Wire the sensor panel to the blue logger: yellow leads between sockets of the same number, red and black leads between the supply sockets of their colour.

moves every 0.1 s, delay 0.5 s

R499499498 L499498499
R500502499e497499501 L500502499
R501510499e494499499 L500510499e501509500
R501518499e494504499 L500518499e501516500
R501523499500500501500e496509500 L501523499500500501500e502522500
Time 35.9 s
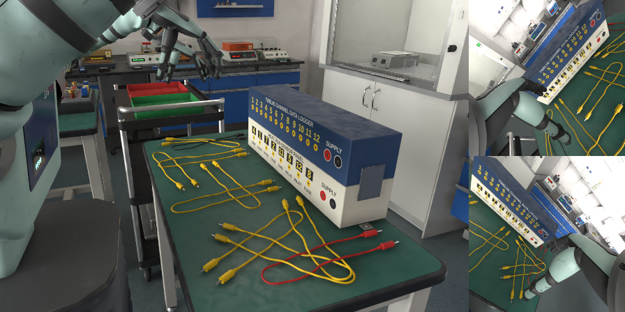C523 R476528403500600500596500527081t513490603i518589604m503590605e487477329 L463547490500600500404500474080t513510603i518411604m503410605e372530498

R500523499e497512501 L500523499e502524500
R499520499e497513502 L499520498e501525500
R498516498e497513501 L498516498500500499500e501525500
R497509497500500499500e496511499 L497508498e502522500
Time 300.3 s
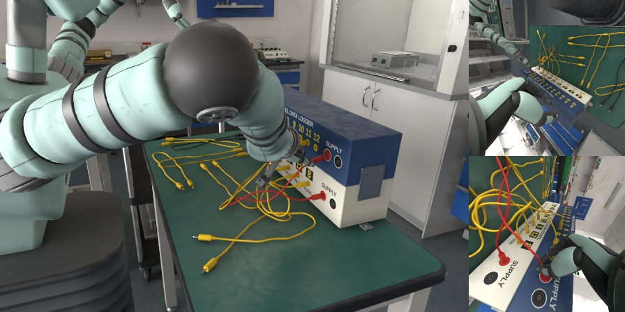C523 R538580422577560523476493597000t513531605i513548606m505537562e491516330 L462516523551571549468463587008t512475604i513446605m506463563e375514532

Rt501505499i501495499m500500497
hold
hold
R499497499499500503500t500506498i501494498
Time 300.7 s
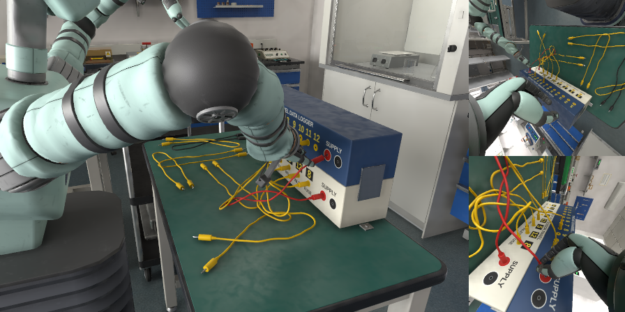C523 R538580422577560523476493597000t513531604i514546605m505537562e491516330 L462516523551571549468463587008t512475604i513446605m506463563e375514532

R500495499498500507500
R500493500496500511500
R500491500494500513500
R501490500494500514500
R502491500495500513500
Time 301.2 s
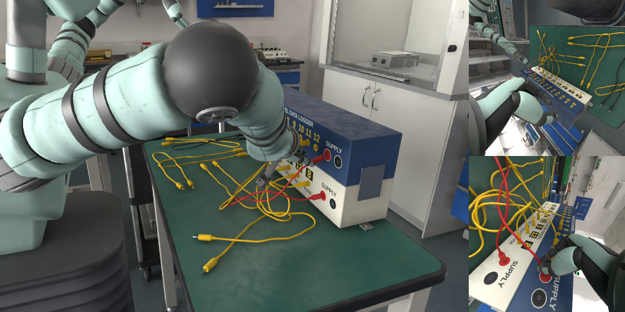C523 R537580422577560523476493597000t513532605i514547606m505537558e491516330 L462516523551571549468463587008t512475604i513446605m506463563e375514532

R503493501497500508500
R504496501499500503500t500507498i500494498m500500499
R505498500500500501500i500493498
Ri501493498
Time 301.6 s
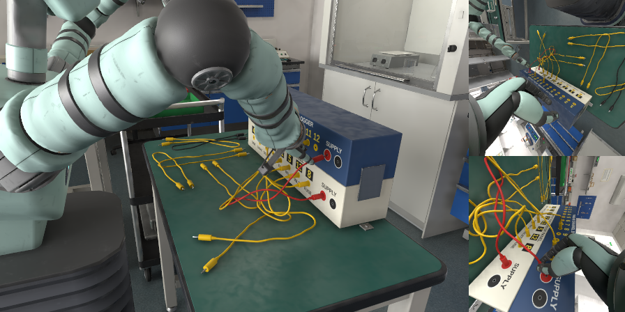C523 R537578422567572520477494597000t513532605i514547606m505537558e488507336 L462516523551571549468463587008t512475604i513446605m506463563e375514532

R502500500m500500499
R501500500
hold
hold
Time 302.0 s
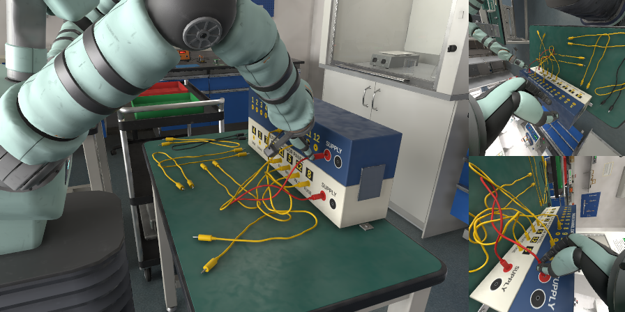C523 R538576423556581517477496597000t513532605i514546606m505537557e486500342 L462516524551571549468463587008t512475604i513446605m506463563e375514532

Rt500506498i500495498
Rt500502499i500499499m500500503
Rt500496499i499505499m500500502
Rt500495500i499506500m500498504
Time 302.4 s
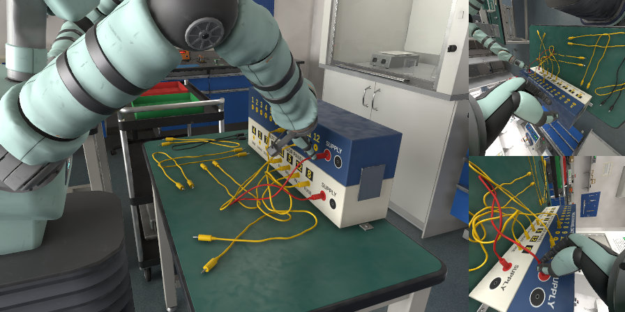C523 R539576423556581517477496597000t513532605i514546606m505537556e486501343 L462516523551571549468463587008t512475604i513446605m506463563e375514532

Rt500495500i499506500m500499503
hold
R498499499500500499500t500499500m500501502
R498500498501500497500
R498501498502501495500
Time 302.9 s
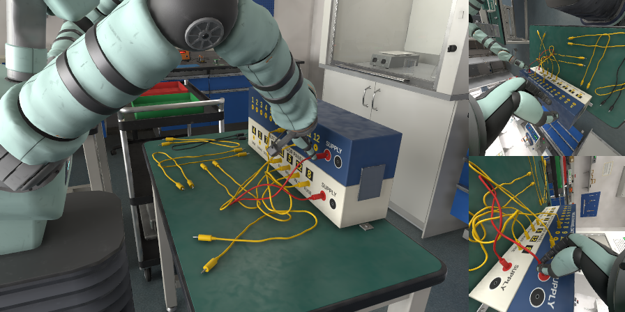C523 R539576423556581517477496597000t513531605i514547605m505537558e486501343 L462516523551571549468463587008t512475604i513446605m506463563e375514532

R498502499502501494500
R498501499502500496500i500499500
hold
hold
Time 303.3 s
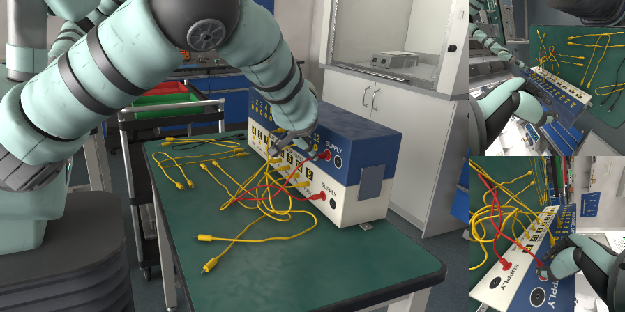C523 R539576423557581516477496597005t513526605i513552605m505536561e486501343 L462516523551571549468463587008t512475604i513446605m506463563e375514532

Rt500498500i500502500
Ri500502500
hold
hold
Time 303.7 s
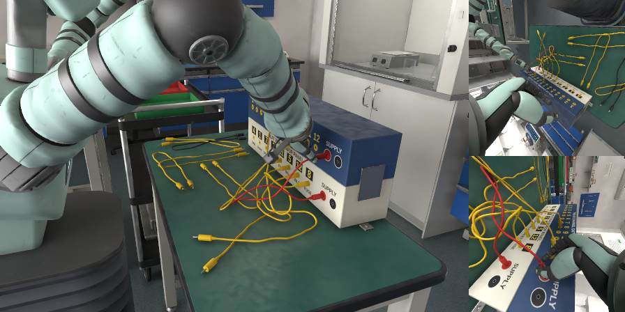C523 R539577423562576518478495597006t513526605i513553605m505536562e487504340 L462516523551571549468463587008t512475604i513446605m506463563e375514532

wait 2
R499498499
R499497499
R500496499
R500496499
R498495498500500499500
R497494498
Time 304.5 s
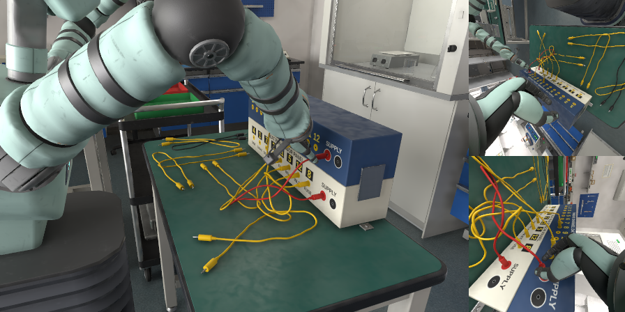C523 R539577423562576518478495597008t513524605i513554605m505537562e488504339 L462516523551571549468463587008t512475604i513446605m506463563e375514532

R497492498
R496491498
R496492498
R497493498
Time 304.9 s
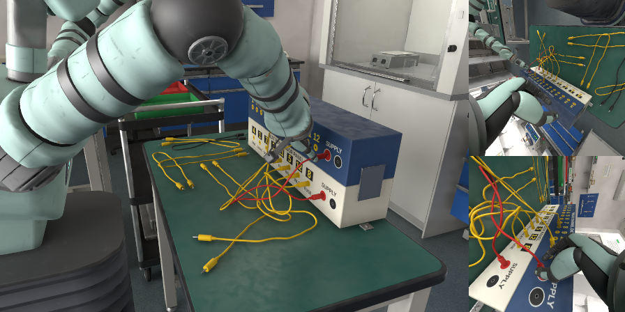C523 R539576423562576518478495597008t513524605i513554605m505537562e487503339 L462516523551571549468463587008t512475604i513446605m506463563e375514532

hold
hold
hold
R501501500
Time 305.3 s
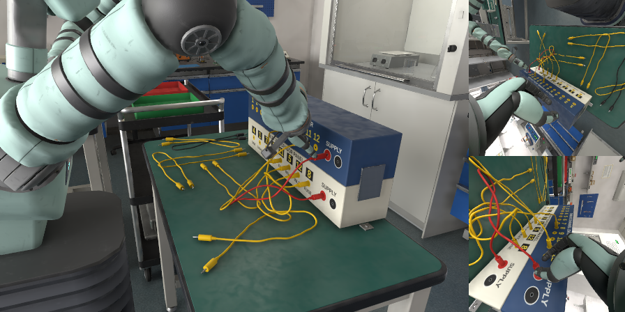C523 R538573422563576518478495597008t513524605i513554605m505537562e486501339 L462516523551571549468463587008t512475604i513446605m506463563e375514532

R502504500
R502507500501499499500
R502508499
R501507499
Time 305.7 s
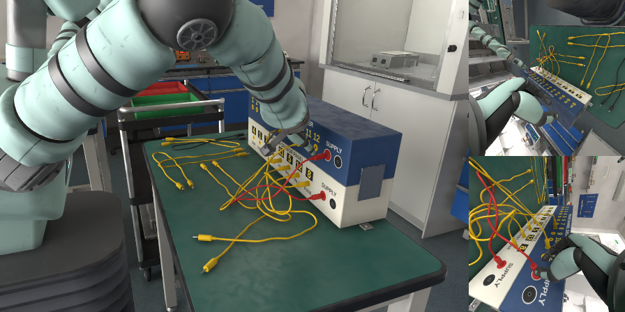C523 R537573422563576518478495597008t513524605i513554605m505537562e485500339 L462516523551571549468463587008t512475604i513446605m506463563e375514532

R499504499
R499502499
R499499499
hold
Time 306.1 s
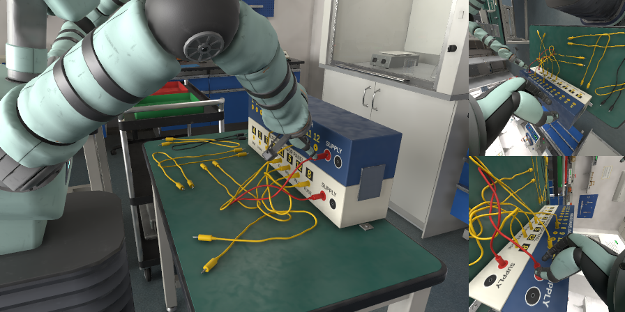C523 R539575423563575519477495597008t513524605i513554605m505537562e486503338 L462516524551571549468463587008t512475604i513446605m506463563e375514532

hold
Rt500503500i500498500
Rt500506500i500495500
hold
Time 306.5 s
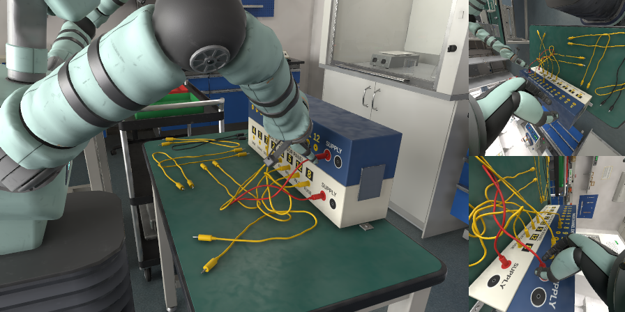C523 R539577423563575519477495597008t513524605i513554605m505537562e488505338 L462516523551571549468463587008t512475604i513446605m506463563e375514532

Rt500505500i501495500
Rt500505500i501495500
Rt500505500i501495500
Rt500500499i500495500
Rt500505498i500495498
Rt501511496i502489496m500500498
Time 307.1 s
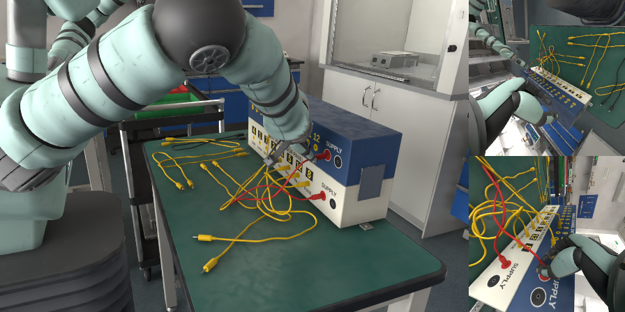C523 R539577423563575519477495597001t513529605i513550605m505537562e488505338 L462516523551571549468463587008t512475604i513446605m506463563e375514532

Rt501515496i502487495m500500497
hold
Rt501512496i502489496m500500497
Rt501512496i502488496
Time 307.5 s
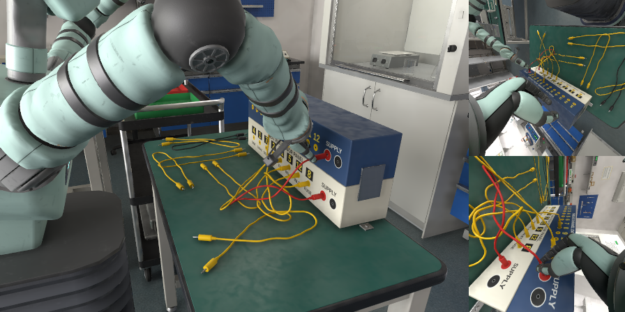C523 R539577423563575519477495597000t513530605i513547606m505537562e488505338 L462516523551571549468463587008t512475604i513446605m506463563e375514532

Rt501509497i502491497m500500497
Rt501507498i501493498
Rt501508497i501492497m500500498
Rt501507498i501493498
